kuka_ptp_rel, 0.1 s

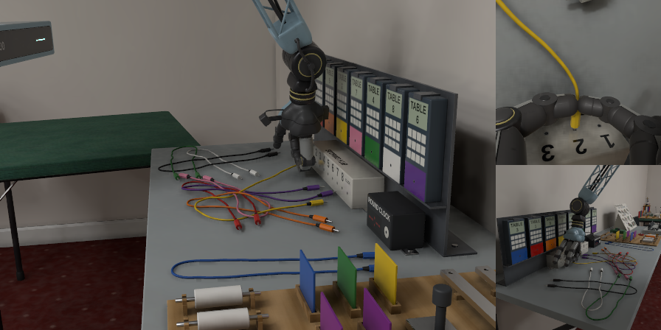R joints 8 67 26 88 -15 29 -88, 767 197 24, -2 28 -96, -23 93 28, 0, tips 0 -12 159, 30 108 169, 0 8 161, -30 108 170. Torso joints 627. Base. Camera 705 -1193 411, -5 96 -27, 100 4 -3

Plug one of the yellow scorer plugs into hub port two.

PTP_REL {A1 0.12, A2 0.07, A3 0.17, A4 -0.18, A5 -0.19, A6 -0.11, A7 -0.44}
SET_thumb({thumb_x 0.0, thumb_y -2.0, thumb_z 2.0})
SET_index({index_x 0.0, index_y 2.3, index_z -1.6})
SET_middle({middle_x 0.0, middle_y 4.0, middle_z 3.0})
